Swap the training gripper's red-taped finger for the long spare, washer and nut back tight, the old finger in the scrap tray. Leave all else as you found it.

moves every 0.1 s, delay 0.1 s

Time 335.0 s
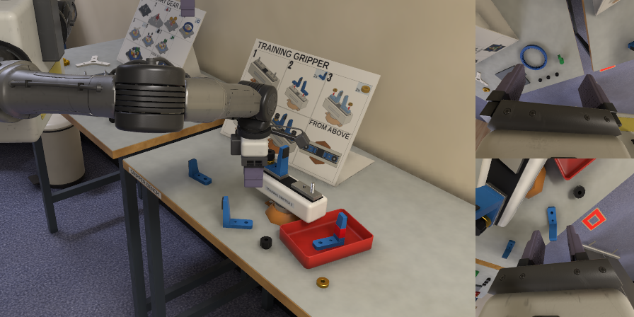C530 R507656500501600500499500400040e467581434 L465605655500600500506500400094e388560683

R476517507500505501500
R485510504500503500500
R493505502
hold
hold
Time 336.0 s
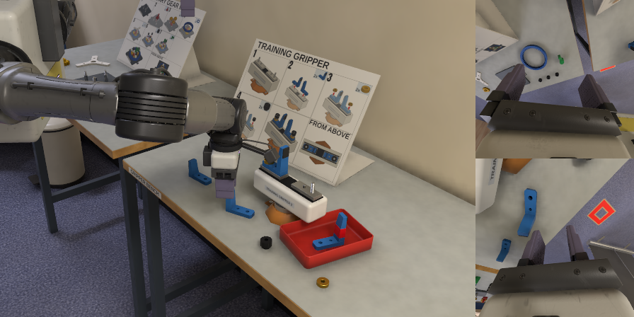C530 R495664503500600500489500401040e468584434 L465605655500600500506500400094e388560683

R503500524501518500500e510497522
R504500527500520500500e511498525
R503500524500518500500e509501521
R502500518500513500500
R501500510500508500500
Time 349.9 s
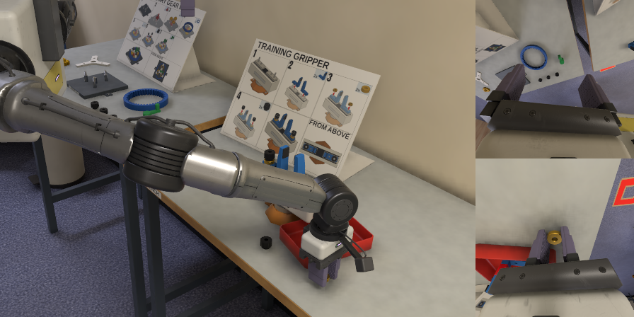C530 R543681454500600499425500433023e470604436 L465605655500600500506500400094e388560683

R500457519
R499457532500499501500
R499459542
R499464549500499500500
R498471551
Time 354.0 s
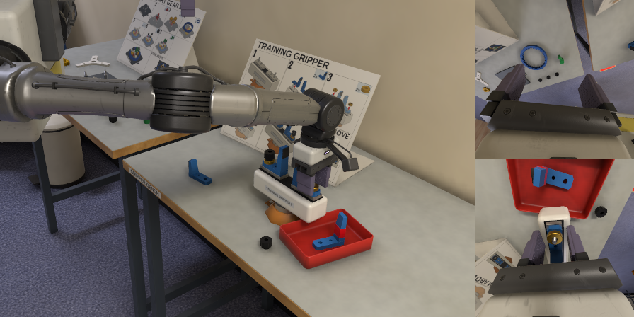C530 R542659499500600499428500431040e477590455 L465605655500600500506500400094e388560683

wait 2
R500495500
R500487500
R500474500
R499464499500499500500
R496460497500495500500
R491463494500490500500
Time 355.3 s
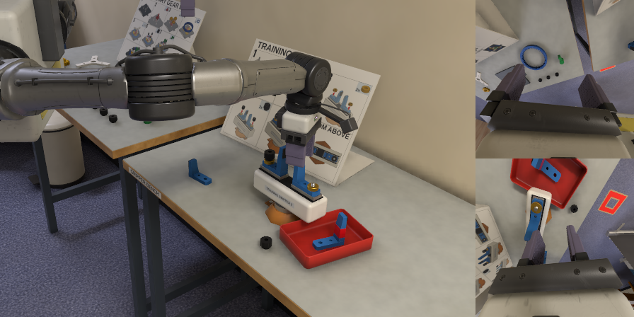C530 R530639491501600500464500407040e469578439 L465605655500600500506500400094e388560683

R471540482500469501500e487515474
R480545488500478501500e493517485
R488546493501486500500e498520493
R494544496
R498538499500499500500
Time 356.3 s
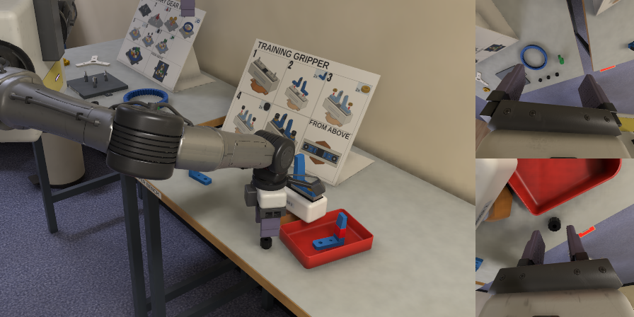C530 R517675483500600500515500401040e466595428 L465605655500600500506500400094e388560683

R500501500
hold
hold
R500503500
R500508500
R500515500
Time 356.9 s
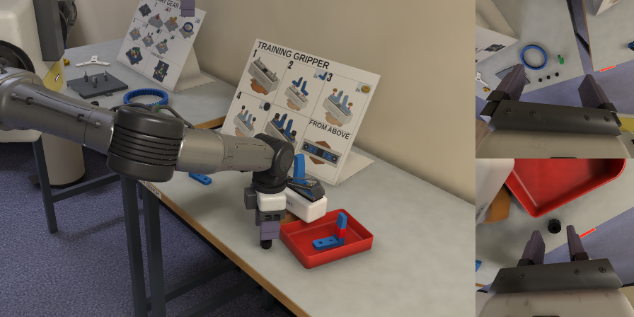C530 R517676483500600500515500401040e466596428 L465605655500600500506500400094e388560683

R500519501
R500518501
R500515500
R500510499
R500506499
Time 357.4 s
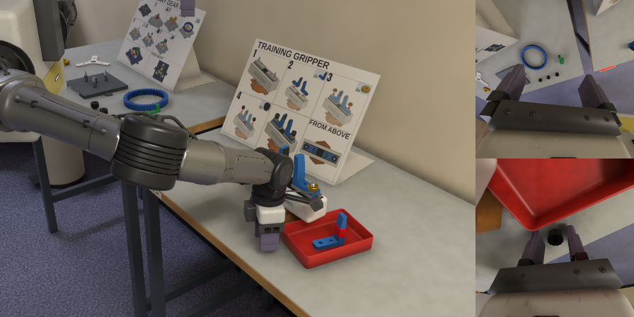C530 R517685483500600500515500401040e467601430 L465605655500600500506500400094e388560683

R500503500
hold
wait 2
R500500500500500500480
hold
hold
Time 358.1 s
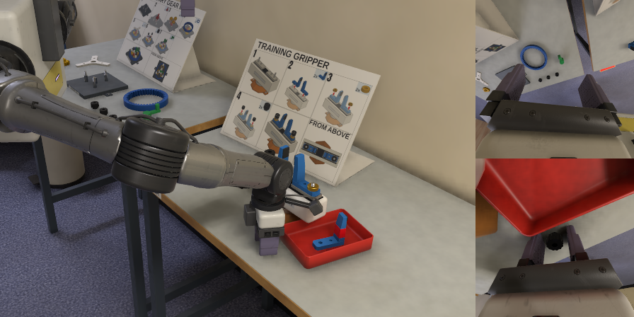C530 R517687483500600500515500401040e467602431 L465605655500600500506500400094e388560683

hold
hold
hold
R500500500500500500491
hold
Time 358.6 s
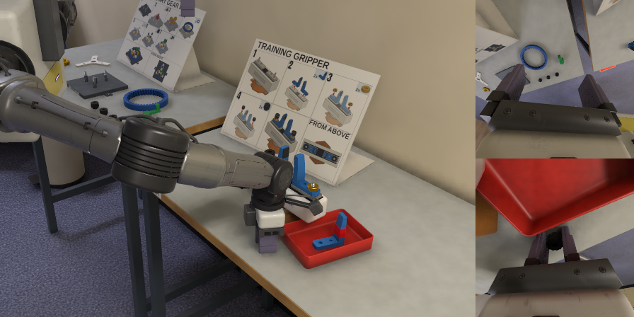C530 R517687483500600500515500401025e467602431 L465605655500600500506500400094e388560683

hold
R500493500500498500500
R501485501500496500500
R503473502500488500500e500483498 Le501500500
R505463503500479500500
R509456505500469500500
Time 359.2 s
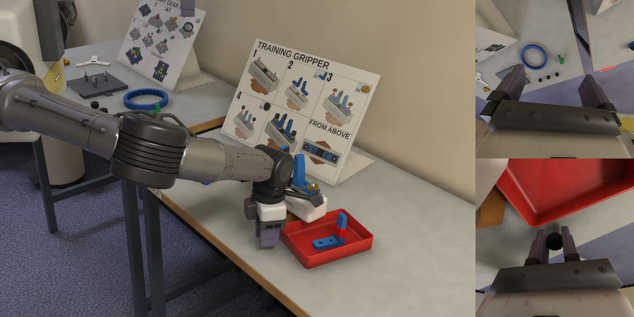C530 R517681483500600500523500403025e466598430 L465605655500600500506500400094e388560683

R510455506500462501500
R511454507500457501500
R512453507500455500500
R512456507500455500500
R511460508500455500500e503482509
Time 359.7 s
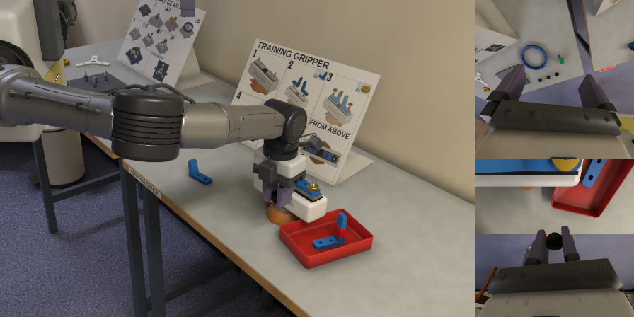C530 R522657486500600500580500440025e467588431 L465605655500600500506500400094e388560683

R511469508500455500500
R511479507500456500500
R511490507500456500500
R511497508500455500500
R512501508500455500500
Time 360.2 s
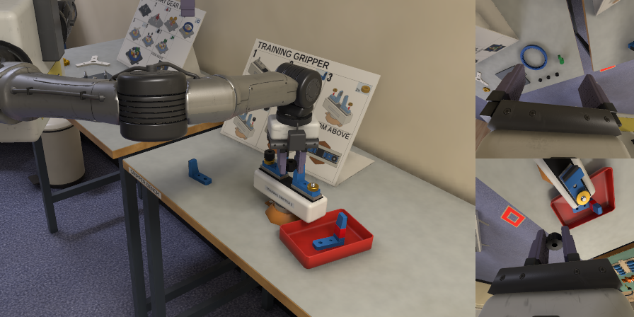C530 R528642490500600500599500517025e469583435 L465605655500600500506500400094e388560683

R512500507500455500500
R511500507500455499500e506501512
R511500507500455499500
R512500507500455500500
R512503507500456500500
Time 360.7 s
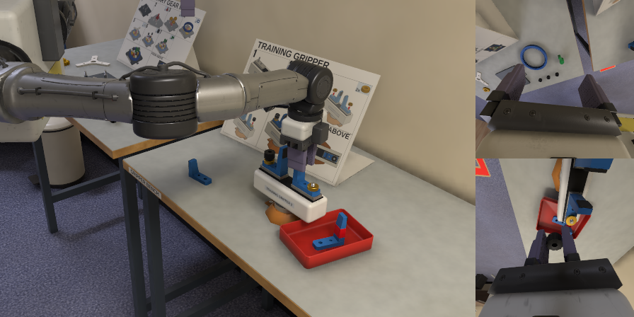C530 R534642494500600500554500584025e472585442 L465605655500600500506500400094e388560683

R511509507500456500500
R510516507499456500500
R509520507500461499500
R508522505500468499500
R506517503500477500500
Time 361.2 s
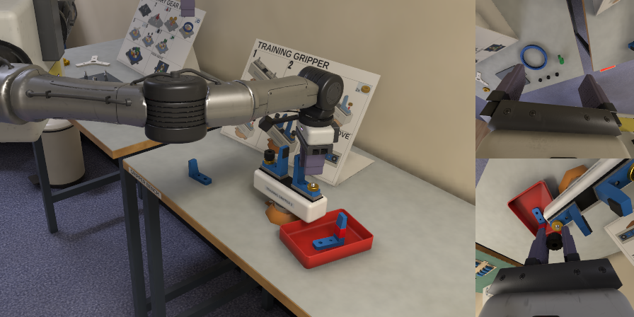C530 R540648498500600500479500598025e475591449 L465605655500600500506500400094e388560683

R504510502500485500500
R502504501
R500502500500498500500
hold
hold
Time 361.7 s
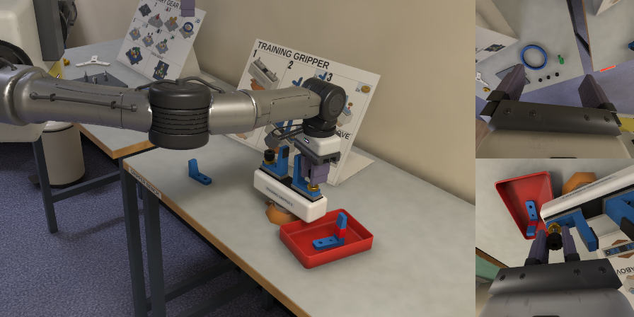C530 R542653499500600500456500590025e476594451 L465605655500600500506500400094e388560683

hold
R500502500
R500504500
R500505500
R500504500
R500504500
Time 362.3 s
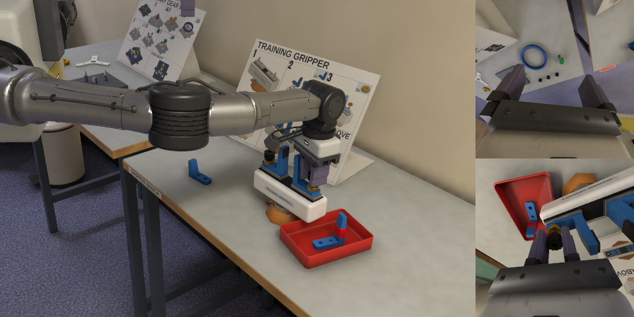C530 R542655499500600500456500590025e476595452 L465605655500600500506500400094e388560683

R500504500
R500503500
hold
hold
R500501500500523500500
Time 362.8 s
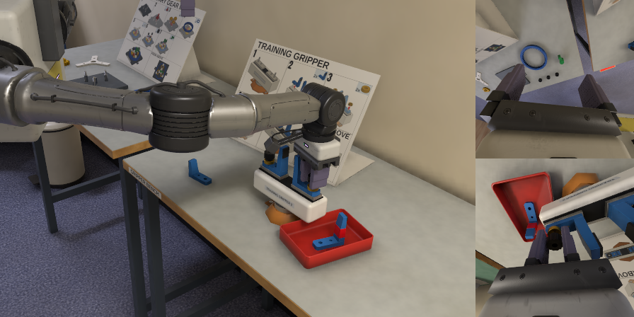C530 R542656499500600500456500590025e476596452 L465605655500600500506500400094e388560683

R500501500500545500500e501496500
R500501500500555500500
R500501500500557500500
R500501500500557500500
R500501500500556500500
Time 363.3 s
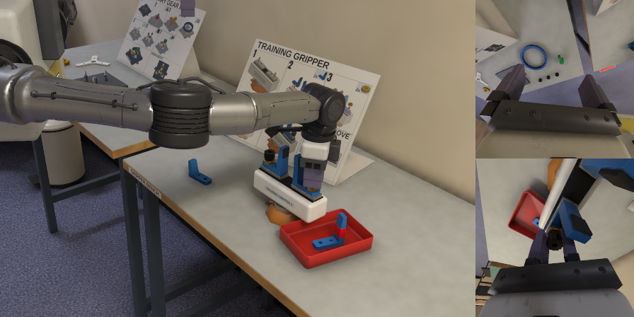C530 R542656499500600500537500593025e476595452 L465605655500600500506500400094e388560683

R500501500500556500500
R500501499500557500500e500496501
R500501499500556500500
R500501499500556500500
R500501499500556500500
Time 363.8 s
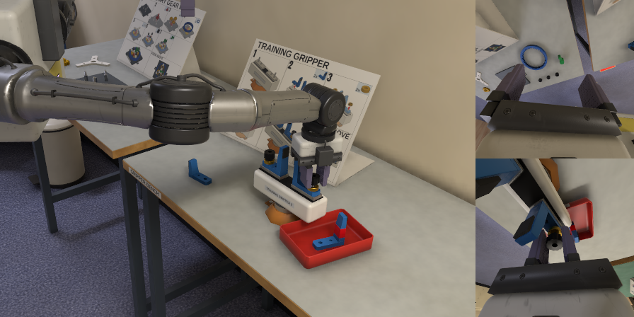C530 R542656499500600500599500517025e476593452 L465605655500600500506500400094e388560683

R500501499500556500500
R500501499500556500500
R500501499500557500500e500495501
R500501499500557500500
R499501499500556500500
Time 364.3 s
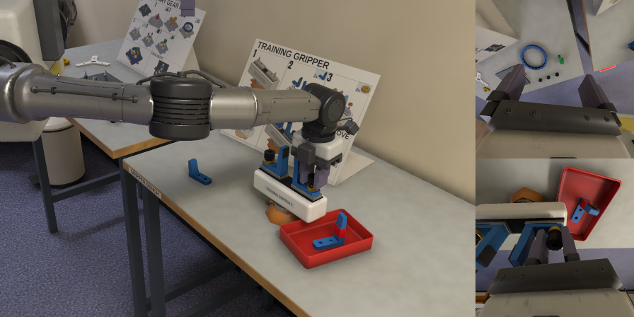C530 R542656499500600500565500424025e477592453 L465605655500600500506500400094e388560683

R499501499500556500500
R499501500500556500500
R499501500499556500500
R499501500500556500500e501494503
R499501500500556500500
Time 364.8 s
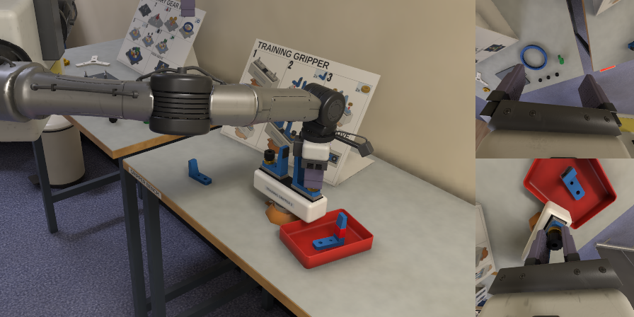C530 R542656499500600500469500405025e477590453 L465605655500600500506500400094e388560683

R499501500500556500500
R499501500500556500500
R499501500500556500500
R499501500500556500500
R499501500500556501500e501494505
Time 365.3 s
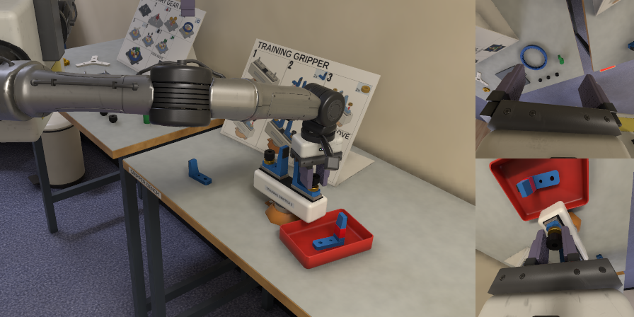C530 R542656499500600500403500477025e477588454 L465605655500600500506500400094e388560683

R500501500500557500500
R500501500500553500510
R500501500500533500508
R500501500500512500500
hold
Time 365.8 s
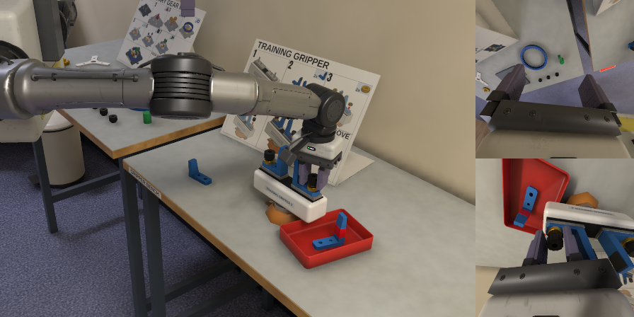C530 R542656499500600500417500555033e477585456 L465605655500600500506500400094e388561683

R500500500500496500500
R500500500500477500500
R500500500500457500500
R500500500500446500500
R500500500500444500500
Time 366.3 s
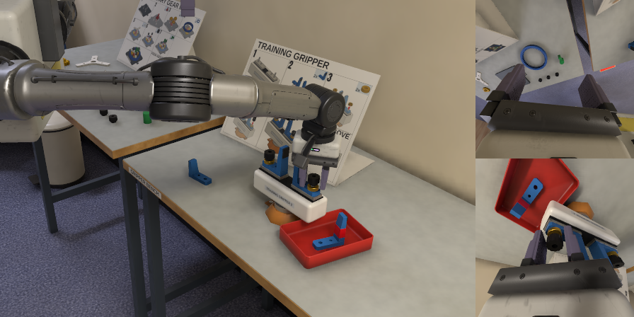C530 R542656499500600500401500517033e477586455 L465605655500600500506500400094e388561683

R500500500500444500500
R500500500500444500500
R500500500500444500500
R500500500500444500500e500500500
R500500500500444500500
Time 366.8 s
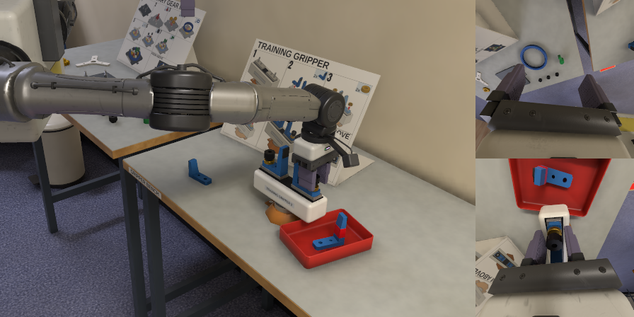C530 R542656499500600500435500424033e477589454 L465605655500600500506500400094e388561683

R500499500500444500500
R500500500500444500500
R500501500500444500500
R500501500500444500500
R500500500500443500500
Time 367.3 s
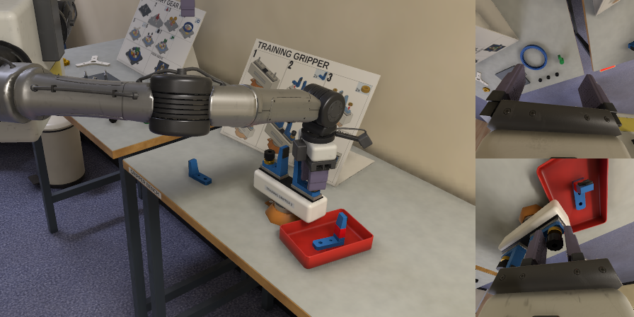C530 R542657499500600500531500405033e477591453 L465605655500600500506500400094e388561683

R500499500500444500500
R500500500500444500500
R500500500500444500500
R500501500500444500500
R500500500500444500500e501500501
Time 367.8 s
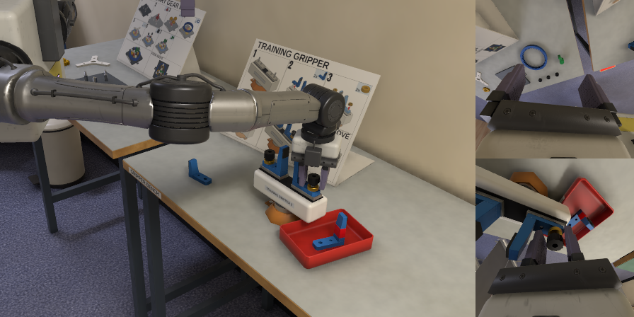C530 R542656499500600500598500478033e476593452 L465605655500600500506500400094e388561683

R500500500500444500500
R500499500500444500500
R500500499500444500500
R500500500500444500500
R500500500500444500500
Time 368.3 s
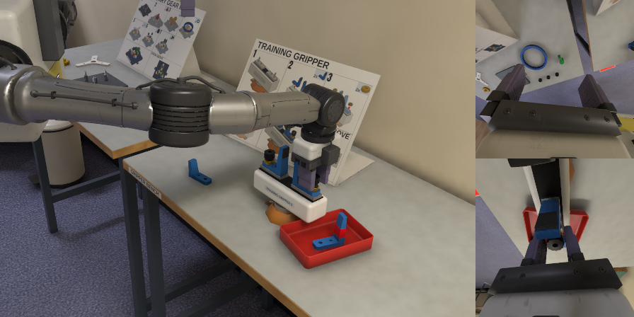C530 R542656499500600500569500572033e476594452 L465605655500600500506500400094e388560683

R500501500500443500500
R500501500500443500500
R500500500500444500500
R500499500499448500500
R500500500499467500500
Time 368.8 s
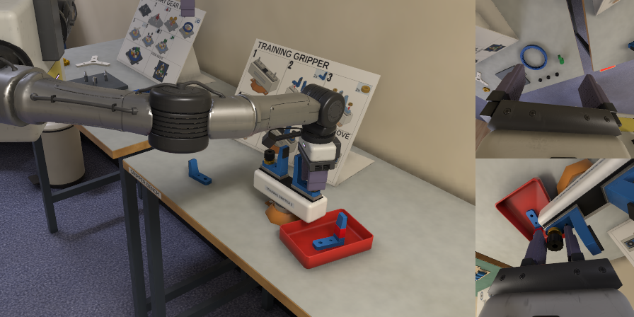C530 R542656499500600500474500597033e476596452 L465605655500600500506500400094e388560683

R500500501500487500500
Re500497500
R500500500500500500487
hold
hold
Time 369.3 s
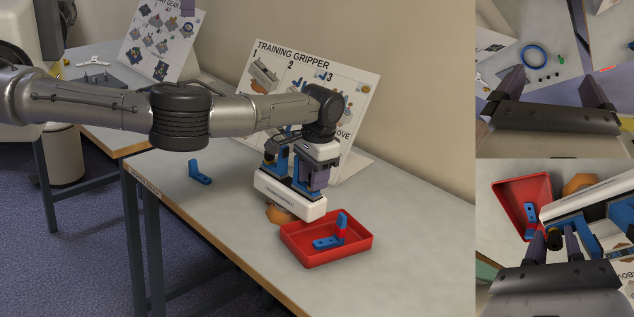C530 R542656499500600500455500589033e476596452 L465605655500600500506500400094e388560683

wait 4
R500500500500500500492
hold
hold
R500500500500523500500
R500500500500546500500
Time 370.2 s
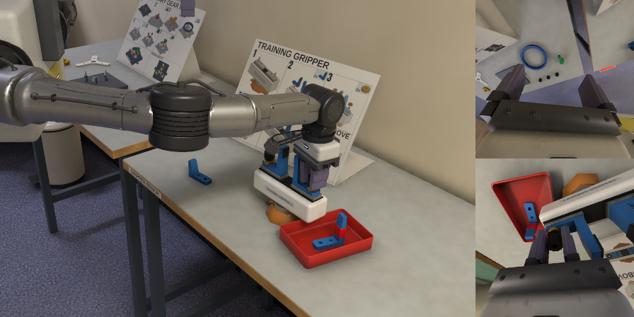C530 R542656499500600500458500591025e476596452 L465605655500600500506500400094e388560683

R500500500500556500500
R500500500500556500500
R500500500500556500500
R500500500500556500500e500495500 Le500500500
R500500499500556499500
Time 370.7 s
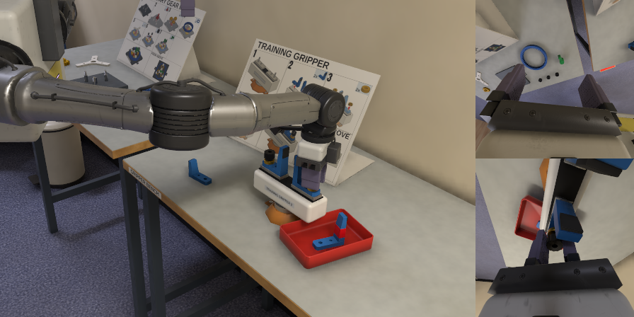C530 R542656499500600500555500584025e476595452 L465605655500600500506500400094e388560683

R500500499500556499500
R500500499500556500500
R500500499500557500500
R500500499500557499500
R500500499500556499500e499495499
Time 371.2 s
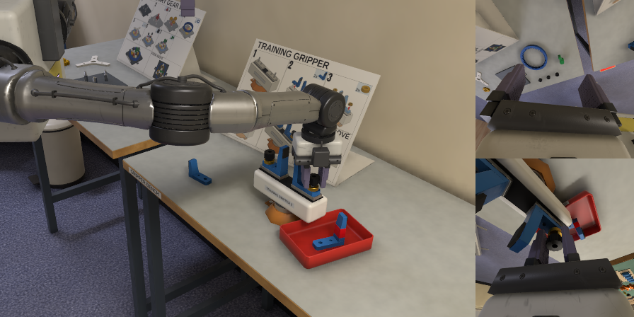C530 R542657499500600500600500496025e477594453 L465605655500600500506500400094e388560683

R500500499500556499500
R500500499500556500500
R499500499500556500500
R499500499500556500500e500493501
R499500499500556500500
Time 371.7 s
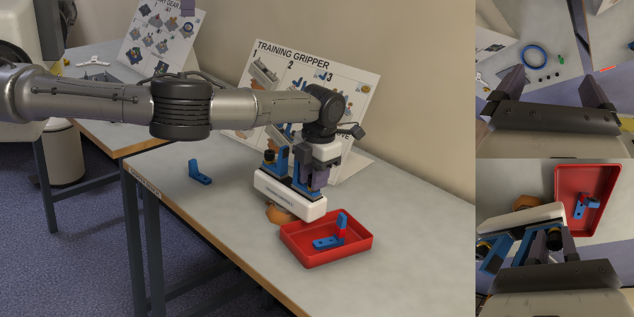C530 R542657499500600500549500413025e477592453 L465605655500600500506500400094e388560683

R499500499500556500500
R499500500500557500500
R499500500500557500500
R499500500500556500500
R499500500500556500500
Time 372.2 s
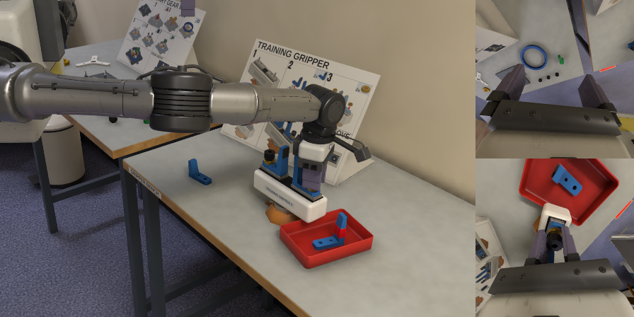C530 R542657499500600500450500414025e477590454 L465605655500600500506500400094e388561683

R499500500500556500500
R499500500500556500500
R499500500500556500500
R500500500500556500500e500493503
R500500500500556500500
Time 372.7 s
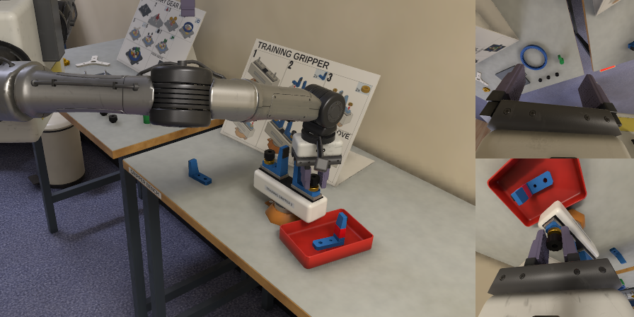C530 R542657499500600500400500498025e477588455 L465605655500600500506500400094e388561683

R500500500500553500510
R500500500500534500508
hold
R500500500500502500500
hold
